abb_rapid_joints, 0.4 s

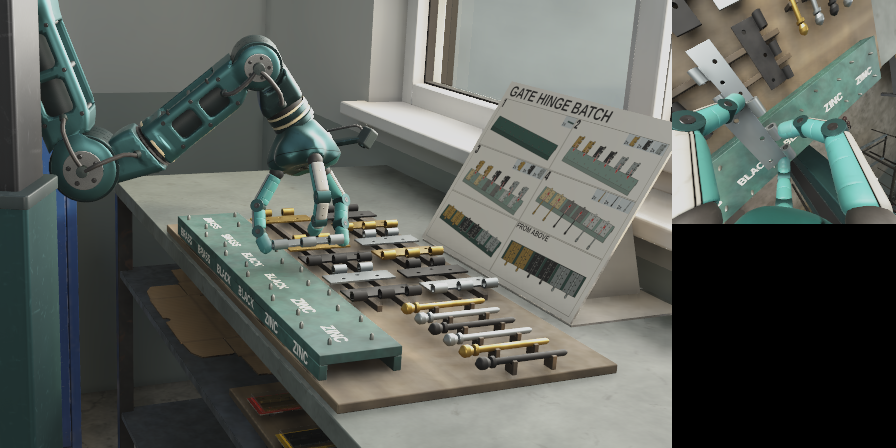R joints 82 13 118 6 -96 126, 84 -416 96, -41 -20 -89, -78 59 23, 68, tips 0 -59 152, 1 1 139, -58 33 152. Torso joints 725. Base. Camera -1248 -491 476, 96 3 -26, 5 -100 5
MoveAbsJ [82.2,12.5,117.8,6.2,-96.3,126.2], vmax, fine, tool0;
g_MoveTo 68.2;
Set_thumb [0.0,-59.0,152.2];
Set_index [1.1,0.7,139.0];
Set_middle [-57.9,33.4,152.3];
Set_torso [724.8];
Set_base [0.0,0.0,0.0];

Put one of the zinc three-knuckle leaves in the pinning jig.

MoveAbsJ [98.8,14.3,115.1,15.1,-98.0,113.3], vmax, fine, tool0;
g_MoveTo 53.2;
Set_thumb [0.0,-20.3,144.4];
Set_index [1.2,1.2,139.0];
Set_middle [-2.9,7.4,138.3];
